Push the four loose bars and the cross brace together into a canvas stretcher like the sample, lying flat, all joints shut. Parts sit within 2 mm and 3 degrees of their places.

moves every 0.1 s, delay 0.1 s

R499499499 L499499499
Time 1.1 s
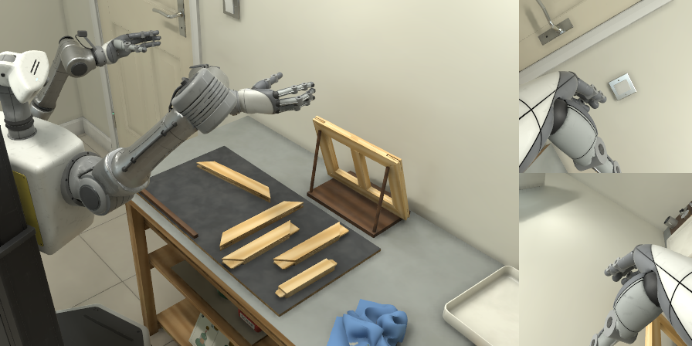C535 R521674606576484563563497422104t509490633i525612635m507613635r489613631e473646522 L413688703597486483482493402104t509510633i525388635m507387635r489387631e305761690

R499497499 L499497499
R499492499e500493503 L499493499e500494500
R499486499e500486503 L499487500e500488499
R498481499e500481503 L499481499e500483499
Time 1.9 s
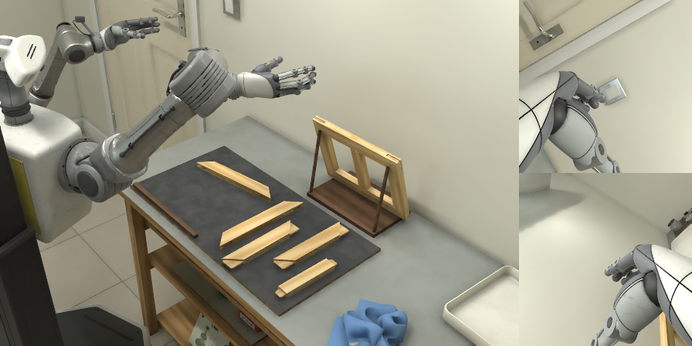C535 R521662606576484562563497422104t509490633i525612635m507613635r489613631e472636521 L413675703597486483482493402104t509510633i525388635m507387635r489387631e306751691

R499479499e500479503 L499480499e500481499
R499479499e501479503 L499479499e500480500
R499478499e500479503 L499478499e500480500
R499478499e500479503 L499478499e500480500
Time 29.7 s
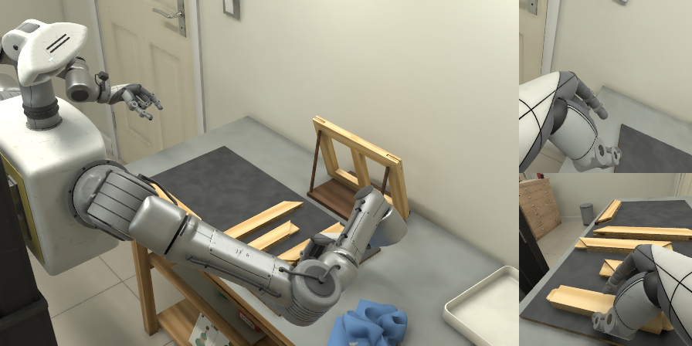C535 R531768527452578460436500577014t515530633i516572635m507547577r489544569e524717460 L418730667578557474468500405029t514480634i516418635m507453581r489457571e299661633

Rt502524492m500500497r500500497
Rt502524492m500500497r500500497
R499495499t502524492m500500497r500501497
R499489499t502524492m500500497r500501497
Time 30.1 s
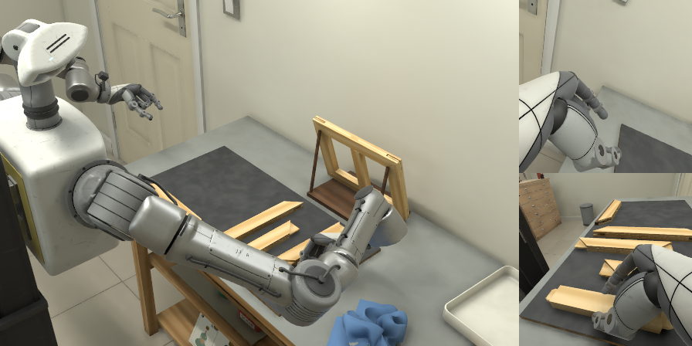C535 R531768527452578460436500577013t515530633i517572635m507547573r489544565e524717460 L418730667578557474468500405029t514480634i516418635m507453581r489457571e299661633

R500485499t502524492m500500497r500501497
R499483501t502524492m500500497
R491486511t502524492m500501498r500501498
R482491523t502524492m500501498
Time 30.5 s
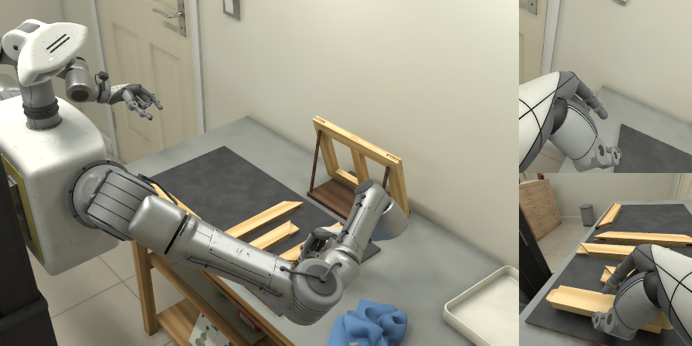C535 R531762528452578460436500577013t515530633i517572635m507547570r489545562e525714459 L418730667578557474468500405029t514480634i516418635m507453581r489457571e299661633

R475493533t502524492m500501499r500502499
R471493538t502524492
R469493541t502524492
R470494541t502524492
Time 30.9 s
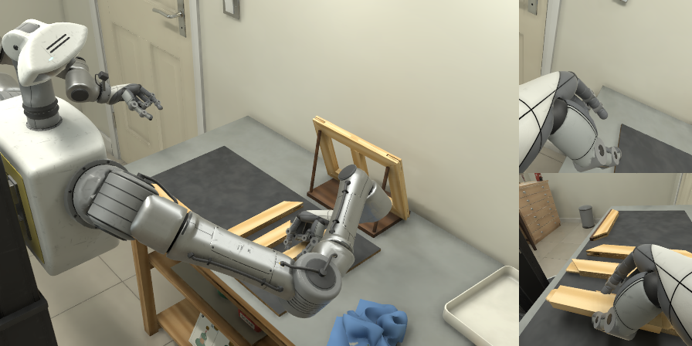C535 R521759541452578460436500577014t515530633i517572635m507548568r489547560e525717466 L418730667578557474468500405029t514480634i516418635m507453581r489457571e299661633

R470495540t502524492
R470496539t502524492e497503532
R470496540501499500500t502524492
R470497540t502524492
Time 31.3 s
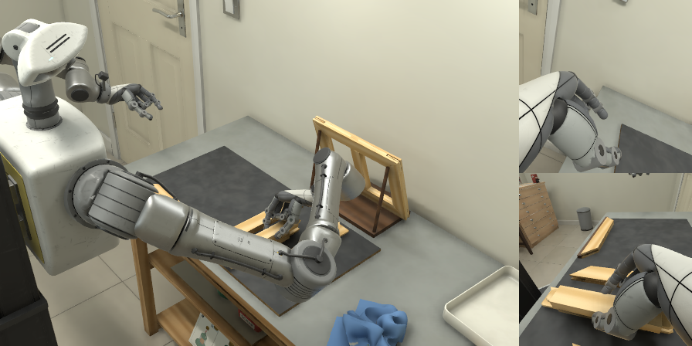C535 R507757559452578459436500577014t515530633i517572635m507548568r489547560e523719479 L418730668578557474468500405029t514480634i516418635m507453581r489457571e299661633

R469498540t502524492
R470499540t502524492
R470500540t502524492
R470500540t502524492
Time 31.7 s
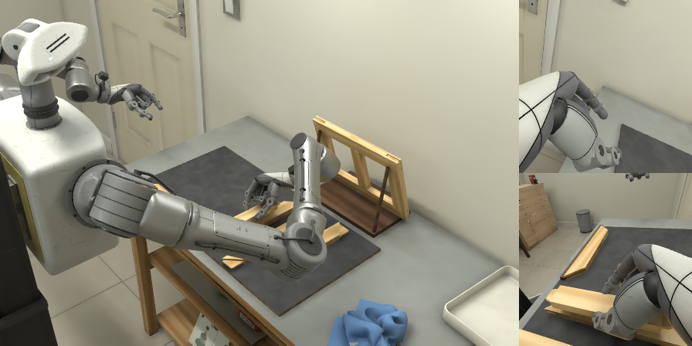C535 R494756577452577459435500576014t515530633i517572635m507548568r489547560e519720495 L418730668578557474468500405029t514480634i516418635m507453581r489457571e299661633

R470501540t502524492
R470502540501500500500t502524492
R470503540t502524492
R470503540t502524492
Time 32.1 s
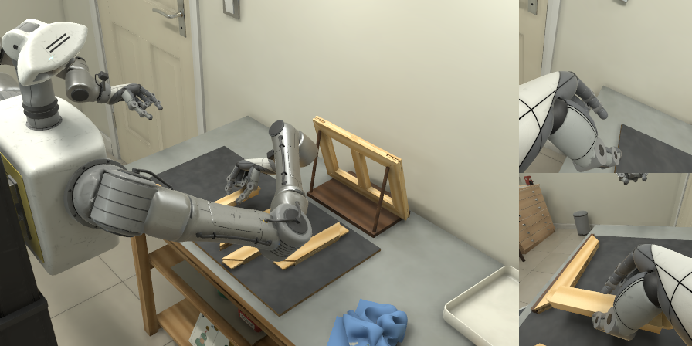C535 R481757596452577458435500576014t515530633i517572635m507548568r489547560e512720512 L418730668578557474468500405029t514480634i516418635m507453581r489457571e299661633

R470504540t502524492e476490541
R471505538t503524492
R476504531501500499500t503524492
R482504522t503524492
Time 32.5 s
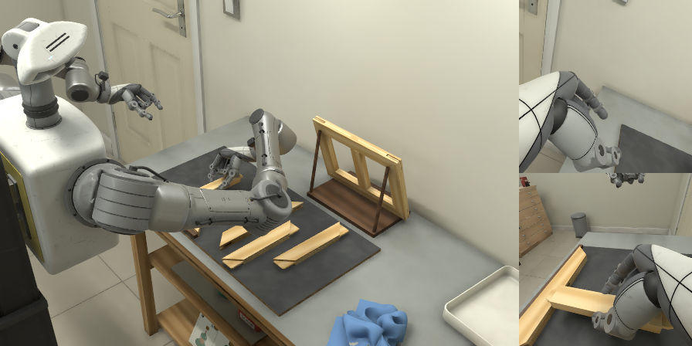C535 R467759614452577458435500576014t515530633i517572635m507548568r489547560e501717530 L418730668578557474468500405029t514480634i516418635m507453581r489457571e298662633

R491502512t503524492
Rt503524492
Rt503524492
Rt503524492
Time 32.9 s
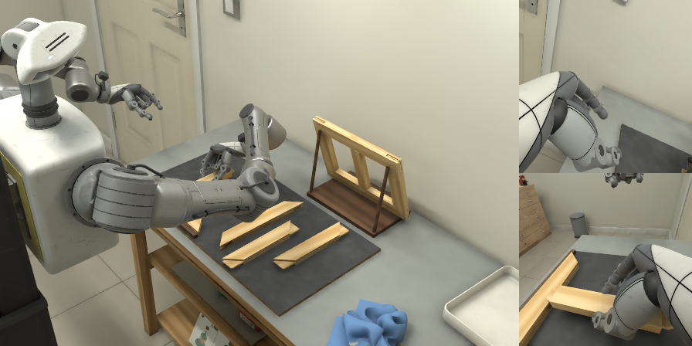C535 R462760620452578458434500575014t515530633i517572635m507548568r489547560e495715537 L418730668578557474468500405029t514480634i516418635m507453581r489457571e298662633

Rt503524492
Rt503524492
Rt503524492
R501498498t503524492
Rt503524492
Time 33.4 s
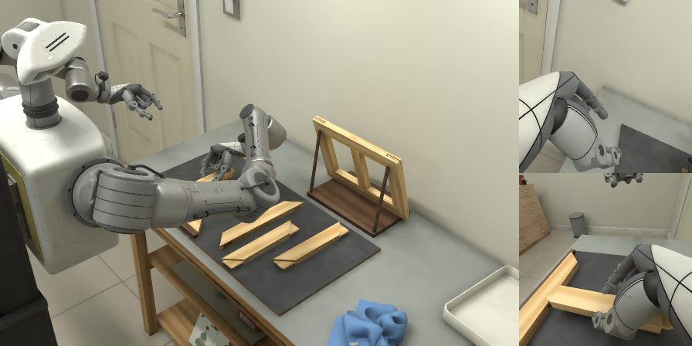C535 R463760620452578459435500576014t515530633i517572635m507548568r489547560e496715537 L418730668578557474468500405029t514480634i516418635m507453581r489457571e298662633

Rt503524492
Rt503524492
Rt503524492
R499502499500501500500t503524492
R499507499500503500500t503524492
R499511498500503500500t503524492
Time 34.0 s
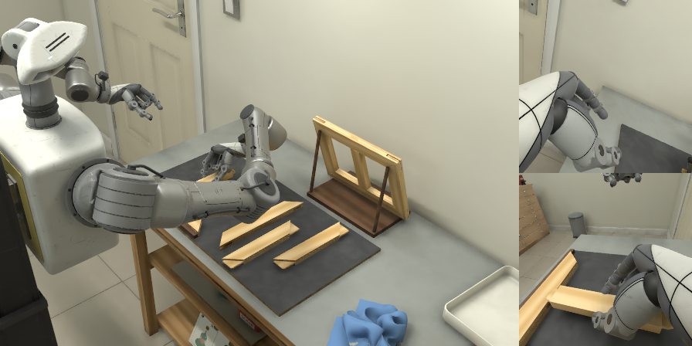C535 R463761620452578459435500576014t515530633i517572635m507548568r489547560e496715537 L418730668578557474468500405029t514480634i516418635m507453581r489457571e298662633

R499513498t503524492
R499512499t503524492
R499509499t503524492
R498505497t503524492
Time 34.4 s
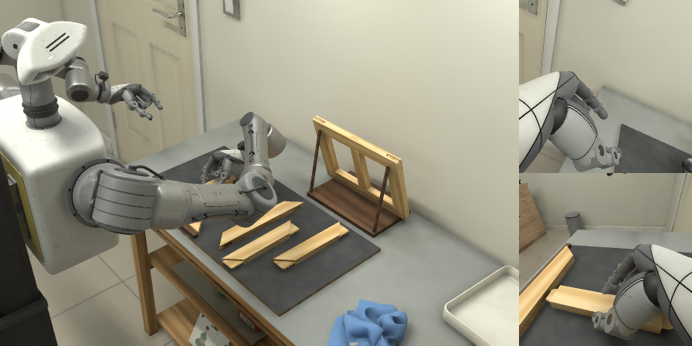C535 R462767620451578460437500578014t515530633i517572635m507548568r489547560e494718536 L418730668578557474468500405029t514480634i516418635m507453581r489457571e298662633

R496502495t503524492
R494500493t503524492
R492500491t503524492
R492500492t503524492
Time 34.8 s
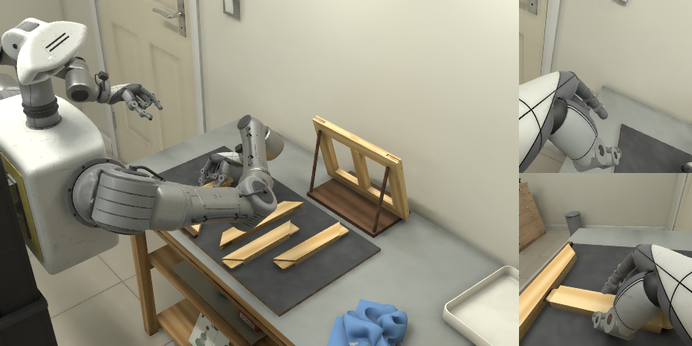C535 R461768619451578460437500578014t515530633i517572635m507548568r489547560e494720535 L418730668578557474468500405029t514480634i516418635m507453581r489457571e298662633

R493500493t503524492
R494500494t503524492
Rt503524492
Rt503524492
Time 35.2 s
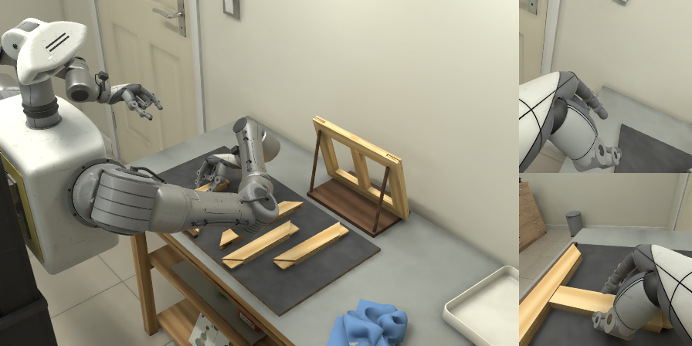C535 R458768617451578460437500578014t515530633i517572635m507548568r489547560e495722532 L418730668578557474468500405029t514480634i516418635m507453581r489457571e298661633

Rt503524492
Rt503524492
Rt501512497i501488497
Rt500501500i500499500
Rt500499500i500501500
hold
R500496498t500499500i500501500
R500490499
R500484499t499495500i500504500m500500501
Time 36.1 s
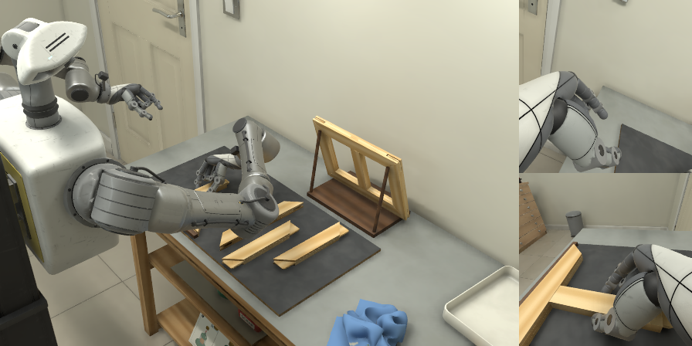C535 R458767616451578460437500578017t515528634i517574635m507548568r489547560e496722531 L418730668578557474468500405029t514480634i516418635m507453581r489457571e298662633

R500480498t499493500i500506500m500499506r500498505
R504481493499503501500t499494500i500504500e512495491
R512485484499508501500m500500506r500499506
R522488474499513502500m500500506r500499506
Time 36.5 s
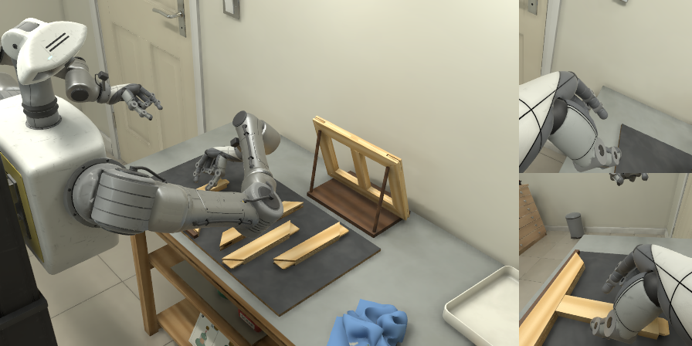C535 R459760616450577461438500579025t514522634i517580635m507547573r489545564e499720529 L417730668578557474468500405029t514480634i516418635m507453581r489457571e298661633

R527487467499517503500i499500500m500500506
R528487464499518503500r500498504
R529488464499518503500r500499502
R529488464499518503500m500500501
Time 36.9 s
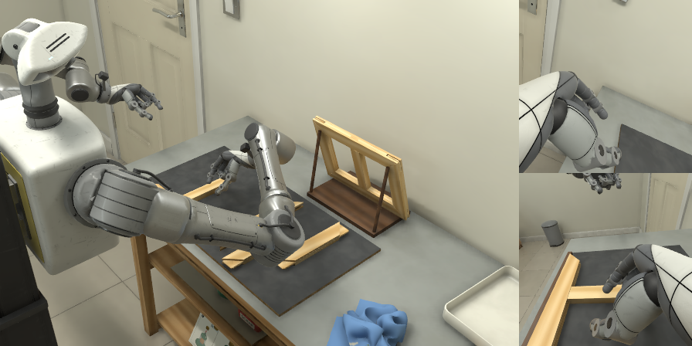C535 R469755604441576473458500591026t514521634i516580635m507547579r489544570e510726508 L418730667578557474468500405029t514480634i516418635m507453580r489457571e299661633

R529488464499518503500
R528488463499518503500
R529489463499518503500
R529489464500518503500
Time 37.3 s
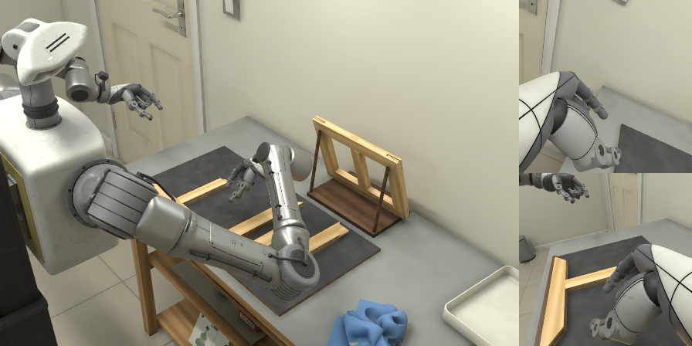C535 R482750589433574490485500599026t514521634i516580635m507547580r489543571e516729483 L418730668578557474468500405029t514480634i516418635m507453581r489457571e299661633

R528489464500518503500
R528490464500517503500
R528490464500518503500
R528490464501518503500
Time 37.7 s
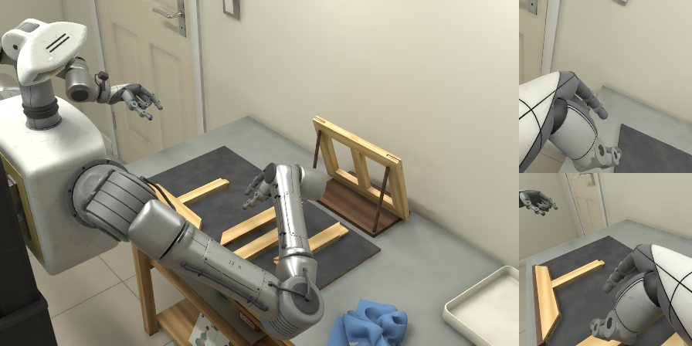C535 R494745575430571509512500599026t514521634i516580635m507547580r489543571e516728459 L418730667578557474468500405029t514480634i516418635m507453581r489457571e299661633

R527490463501518503500
R527491464501518503500
R527492464501518503500
R527492464501517503500
